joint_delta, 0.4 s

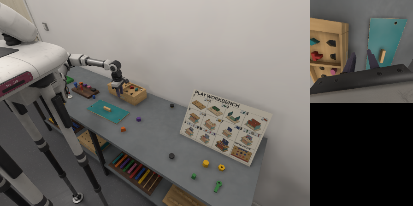R joints -38 99 90 124 83 85 2, 603 -164 940, 0 0 -100, -100 -4 0, 34. Torso joints 655. Base. Camera -287 -790 1651, 74 29 -61, 35 -94 -3

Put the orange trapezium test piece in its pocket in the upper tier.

R596520494592488478170500 T499
